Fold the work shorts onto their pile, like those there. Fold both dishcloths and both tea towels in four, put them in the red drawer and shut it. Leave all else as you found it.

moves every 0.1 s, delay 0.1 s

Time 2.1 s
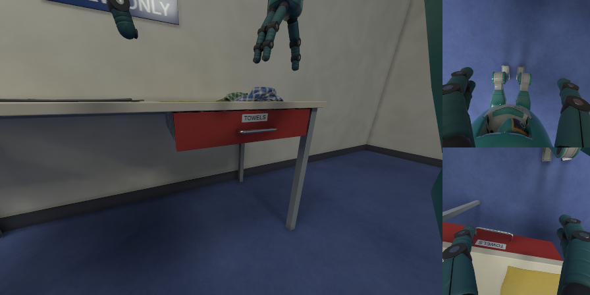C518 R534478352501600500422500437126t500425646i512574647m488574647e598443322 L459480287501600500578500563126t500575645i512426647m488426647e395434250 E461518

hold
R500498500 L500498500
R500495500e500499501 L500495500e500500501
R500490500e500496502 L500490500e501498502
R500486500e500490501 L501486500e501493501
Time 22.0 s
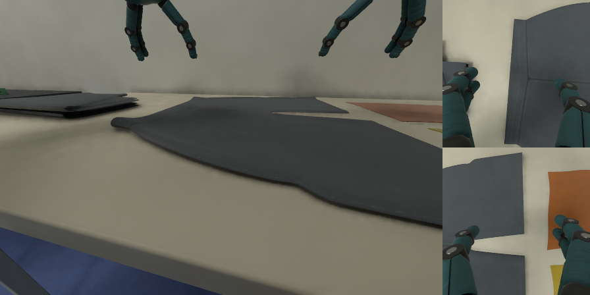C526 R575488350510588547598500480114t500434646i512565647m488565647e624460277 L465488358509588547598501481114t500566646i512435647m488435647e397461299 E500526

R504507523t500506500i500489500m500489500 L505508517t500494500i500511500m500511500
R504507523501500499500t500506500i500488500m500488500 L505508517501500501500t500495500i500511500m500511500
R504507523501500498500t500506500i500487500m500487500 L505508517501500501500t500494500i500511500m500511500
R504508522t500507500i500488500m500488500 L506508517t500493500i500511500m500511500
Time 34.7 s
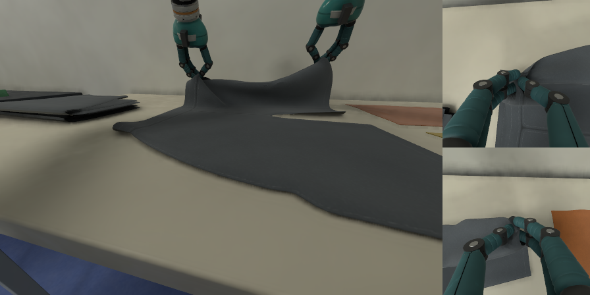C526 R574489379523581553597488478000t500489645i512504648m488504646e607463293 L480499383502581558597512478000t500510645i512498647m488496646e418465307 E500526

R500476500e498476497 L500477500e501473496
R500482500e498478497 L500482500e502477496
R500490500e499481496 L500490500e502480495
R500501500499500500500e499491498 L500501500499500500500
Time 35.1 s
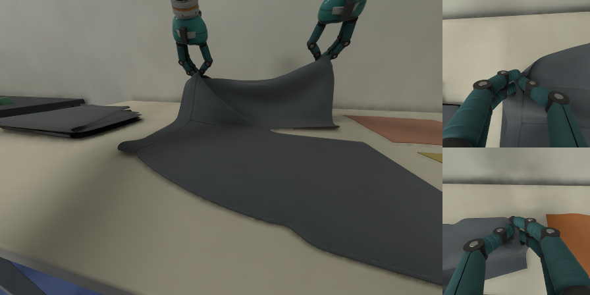C526 R574489378523581553597488478000t500489645i512504648m488504646e606463291 L480499382503581558597512478000t500510645i512498647m488496646e419464304 E500526

R500505500 L500504500
hold
hold
hold
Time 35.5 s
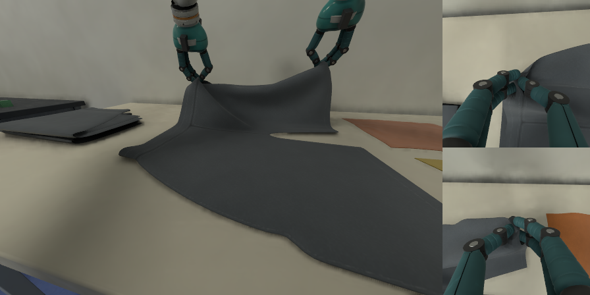C526 R574492378523582553597487478000t500489645i512504648m488504646e606463290 L480502382503582557597512478000t500510645i512498647m488496646e419464303 E500526

B499500500
B494501500
B483504500
B469507500
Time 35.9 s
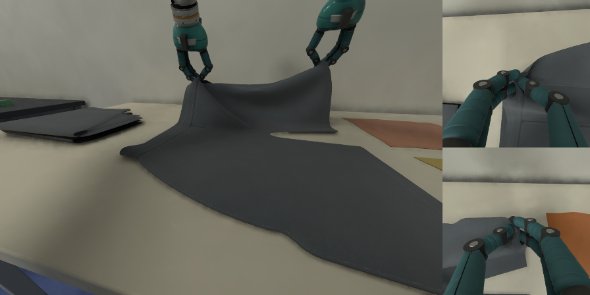C526 R574492378523582552597487478000t500489645i512504648m488504646e606462289 L480502382502582557597512478000t500510645i512498647m488496646e419464303 E500526

B456510500
B448512500
B446513501
B448512501
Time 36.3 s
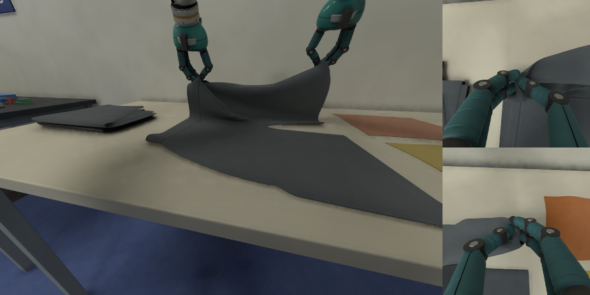C526 R574492378523582553597487478000t500489645i512504648m488504646e607463294 L480501382503582557597512478000t500510645i512498647m488496646e420464307 E500526

R500500501 B455510500
B466508500
B480505500
hold
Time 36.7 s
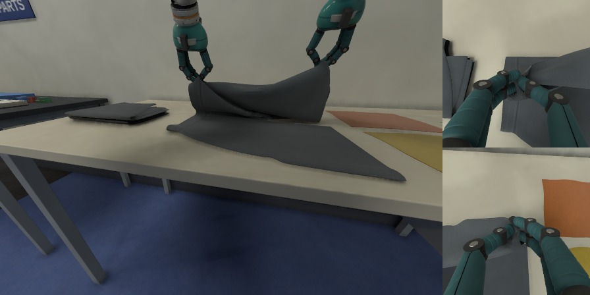C526 R574491378523582553597487478000t500489645i512504648m488504646e606463292 L480501381503582558597512478000t500510644i512498647m488496646e419464306 E500526

hold
hold
hold
hold
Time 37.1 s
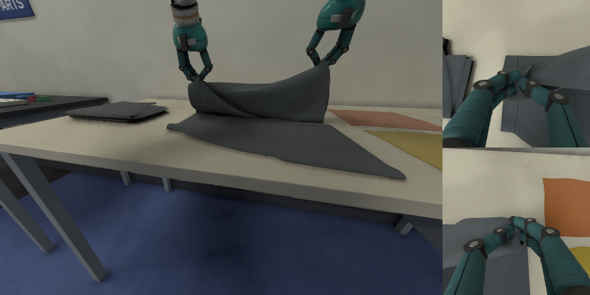C526 R574492378523582553597487478000t500489645i512504648m488504646e606463290 L480502382503582557597512478000t500510644i512498647m488496646e419464303 E500526

hold
hold
hold
hold
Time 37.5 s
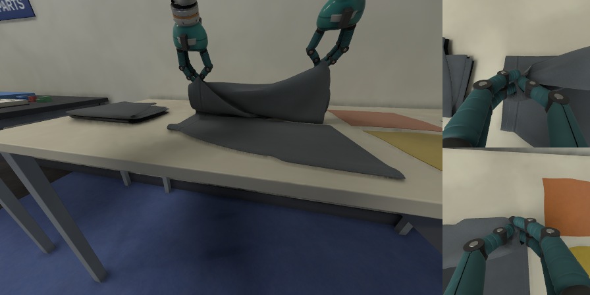C526 R574492378523582553597487478000t500489645i512504648m488504646e606463290 L480502382503582557597512478000t500510644i512498647m488496646e419464304 E500526

hold
hold
hold
hold
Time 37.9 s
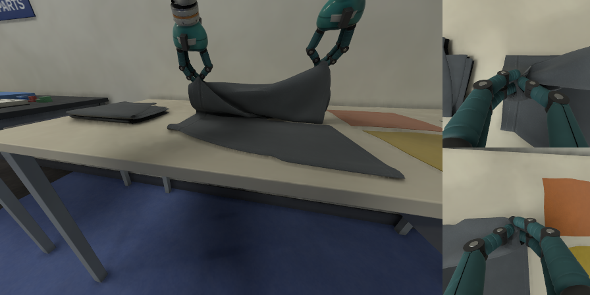C526 R574492378523582553597487478000t500489645i512504648m488504646e606463290 L480502382503582557597512478000t500510644i512498647m488496646e419464304 E500526

hold
hold
hold
hold
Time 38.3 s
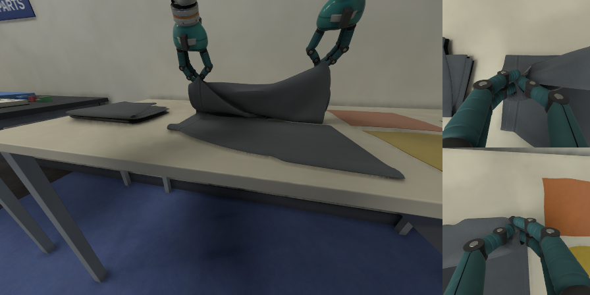C526 R574492378523582553597487478000t500489645i512504648m488504646e606463290 L480502382503582557597512478000t500510644i512498647m488496646e419464304 E500526

hold
R500501500 L500501500
R500508500e500507501 L500508500e499506501
R500518500499500500500e501516503 L500518500499500500500e499516503
R500525500e502523503 L500525500e498523504
R500523500e503522502 L500523500e497521504
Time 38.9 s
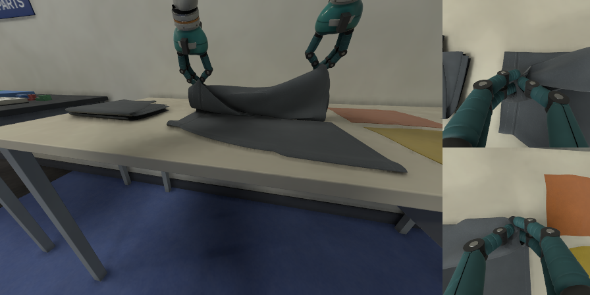C526 R574494378523583552597487478000t500489645i512504648m488504646e607464292 L480504382503583556597512478000t500510644i512498647m488496646e418465305 E500526

R501518500e503520502 L500518500e497519503
R501516500e502519502 L500516500e498519503
R500512500e502517502 L500511500e498516503
R500505500501500500500e501513502 L500505500501500500500e498512503
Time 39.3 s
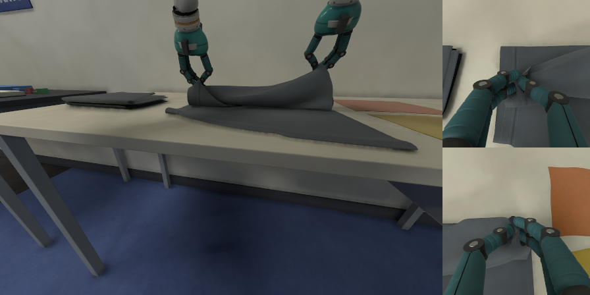C526 R574494379523582552597487478000t500489645i512504648m488504646e608463293 L480504383503582557597512478000t500510644i512498647m488496646e418464307 E500526

L500499500
hold
R500499500
hold
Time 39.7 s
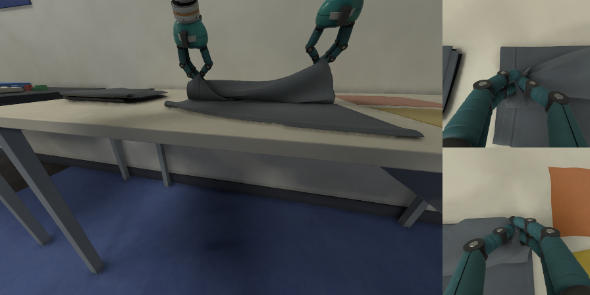C526 R574490380523582553597487478000t500489645i512504648m488504646e608463294 L480500384503582558597512478000t500510644i512498647m488496646e417463308 E500526

hold
hold
B497504497
B491511492
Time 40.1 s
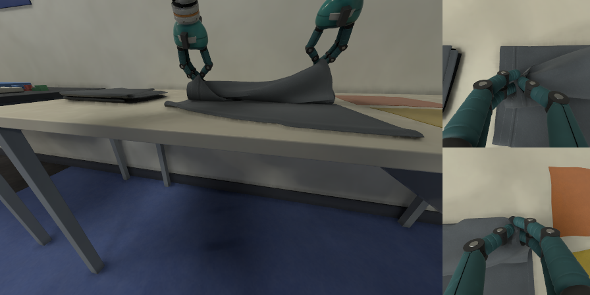C526 R574491380522582553597488478000t500489645i512504648m488504646e607463294 L480500383502582557597512478000t500510644i512498647m488496646e417463308 E500526

B485518487
B481524484
B478529481
B475532478
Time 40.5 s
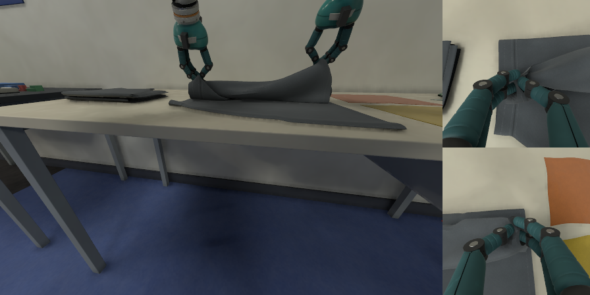C526 R574490380522582553597488478000t500489645i512504648m488504646e608463294 L480500383502582557597512478000t500510644i512498647m488496646e417464308 E500526

B474533477
B475533478
B476530479
B479527481
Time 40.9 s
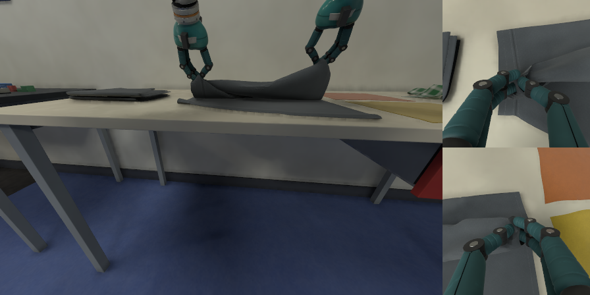C526 R574490380523582553597487478000t500489645i512504648m488504646e608463294 L480500384503582557597512478000t500510644i512498647m488496646e417464308 E500526

B483522485
B488515489
B493508494
hold
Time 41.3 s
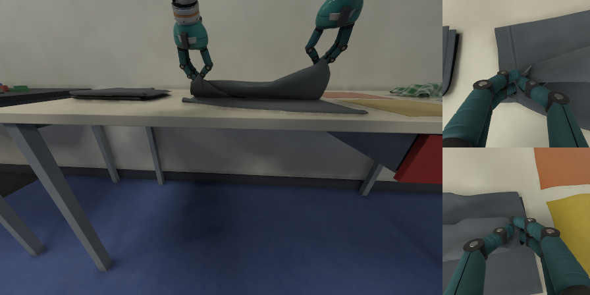C526 R574490380523582553597487478000t500489645i512504648m488504646e608463295 L480500384503582557597512478000t500510644i512498647m488497646e418464309 E500526

hold
hold
hold
hold
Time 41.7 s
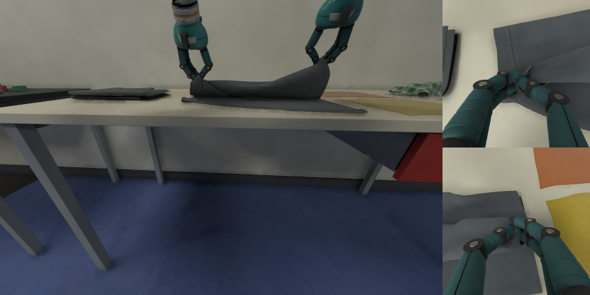C526 R574490380523582553597487478000t500489645i512504648m488504646e608463294 L480500384503582557597512478000t500510644i512498647m488496646e417464308 E500526

R500502495502499500500 L500501499502499499500
R500505489504498501500 L500502499504499498500
R500507483506498501500 L499503499505498497500
R499508478508497501500 L499504498507498497500
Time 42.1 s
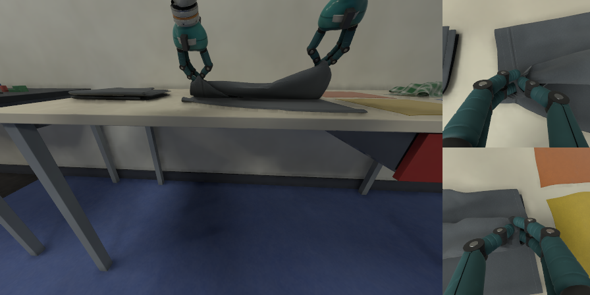C526 R574492376521580557597489479000t500489645i512504648m488504646e611464292 L480501383504579561597511480000t500510644i512498647m488496646e416464308 E500526

R499510476509496501500 L499504498508497497500
R500510476509496502500 L499504498508497496500
R500510477508496502500 L500505498508498496500
R499510477508496502500 L499505499508497496500
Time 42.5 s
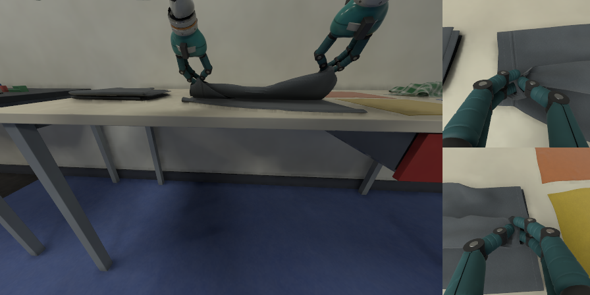C526 R574496366516571568598494484000t500489645i512504648m488504646e621465282 L479503383505572570599508485000t500510644i512498647m488497646e412468307 E500526

R499510477508496502500 L499504499508497496500
R499510477508496501500 L499504498508497496500
R499510476508496501500 L499505498508497496500
R499510477508496501500 L500505498507498497500
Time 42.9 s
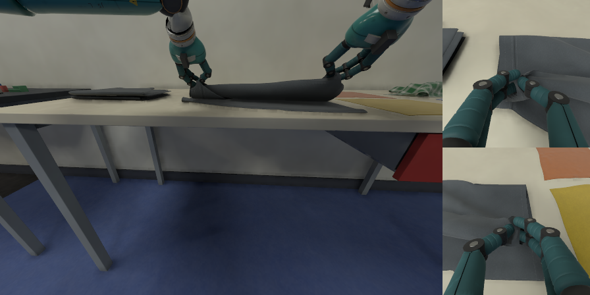C526 R573501355509561578600498490000t500489645i512504648m488504646e630464268 L479505382506561579600502491000t500510644i512498647m488497646e408473305 E500526

R500508483506497501500 L500503499506498498500
R500505489504498501500 L499502499504498498500
R500503494
R500501498 L499500500501500500500
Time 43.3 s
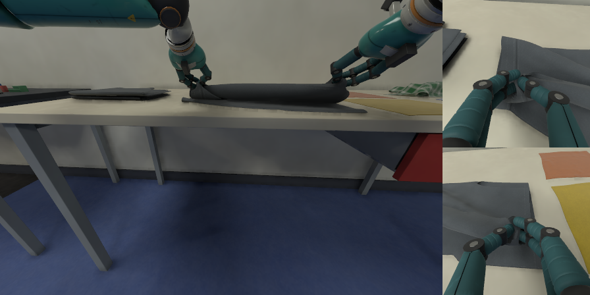C526 R573503350506556583600500494000t500489645i512504648m488504646e632462262 L479506382506556583600500493000t500510644i512498647m488497646e407475304 E500526

L500500501
hold
hold
hold
R500495505 L500497503
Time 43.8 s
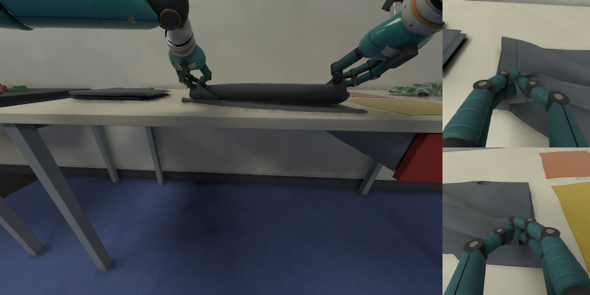C526 R573503349506556583600500493000t500489645i512504648m488504646e632462262 L479506382506556583600500493000t500510644i512498647m488497646e407476304 E500526

R501489512 L500494506
R501483519 L501491510499500500500
R501479524 L502489513
R501477527499500500500 L502488514
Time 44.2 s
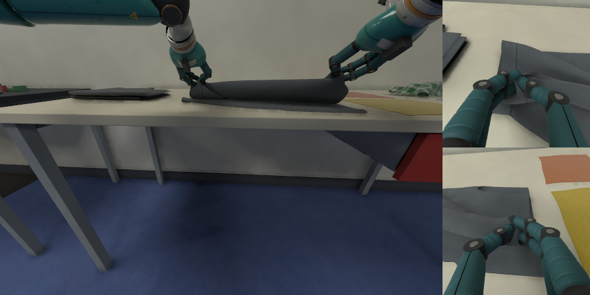C526 R573499354506556583600500493000t500489645i512504648m488504646e631462264 L479503384506556583600500493000t500510644i512498647m488497646e408474305 E500526

R502478528e492499516 L502489514499500500500
R501479528e491497516 L501489515
R501479528500500501500e490500517 L501490515
R502481528 L502490516
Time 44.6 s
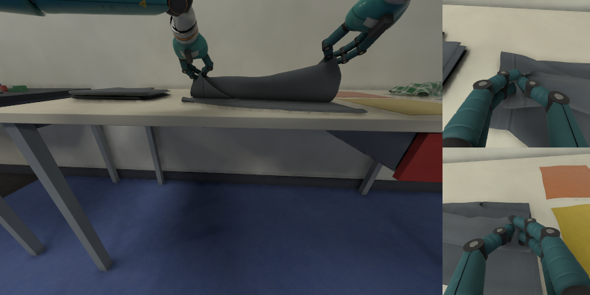C526 R573489367506557582600499493000t500489645i512504648m488504646e627463272 L480499391505557582600500493000t500510644i512498647m488497646e412472306 E500526

R502483529499500500500t500515493i500485492m500489495 L502494515499500500500
R502481529t500514494i500486493m500490496 L502491516
R501484530 L501494516499500500500
R502485532499500500500 L501494518499500500500
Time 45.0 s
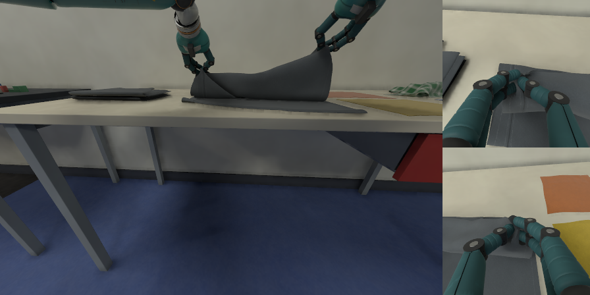C526 R574481380505558581600500493000t500489645i512504648m488504647e622463280 L481495398506558581600500493000t500510644i512498647m488497646e417469308 E500526

R502484535 L502494519499500500500
R502483539499500500500t500515493i500485493m500489495 L502495521499500500500
R502484541t500518491i500483491m500487493 L502495523499500500500
R503485541499500500500t500521489i500481490m500485492 L501495522499500500500
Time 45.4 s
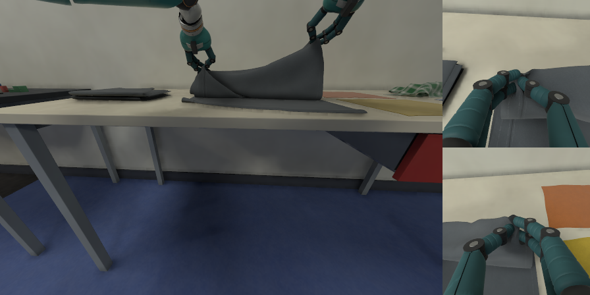C526 R575473398505560580600500493000t500489646i512504648m488504647e609462294 L482492408506560580600500493000t500510644i512498647m488497646e426466310 E500526

R503486539t500523487i500479488m500483490 L502496521499500500500t500487494i500513493m500510495
R502487534500500500500t500526486i500477487m500481490 L502497518499500500500t500489495i500512494m500509496
R502491527500500500500t500528483i500475485m500480488 L501497514499500500500t500488494i500513493m500510495
R501495516 L500498509499500500500t500489495i500512494m500509495
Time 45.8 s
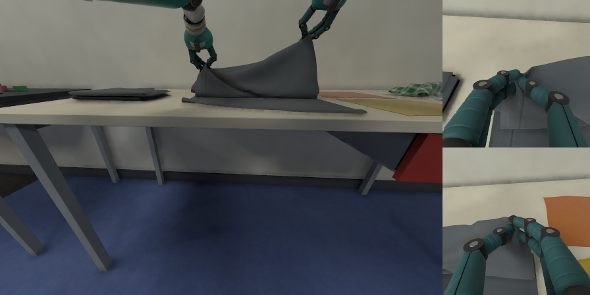C526 R576468413505562579600500494000t500489645i512503648m488503646e597458301 L483491416506561579600500493000t500510644i512498647m488497646e433464311 E500526

hold
R501503493t500525486i500477487m500481490 L500501496501500500500
R500509483501501500500t500520490i500481490m500486493 L499502490m500509496
R499515475502501500500t500514493i500486493m500491495 L499505485502500500500
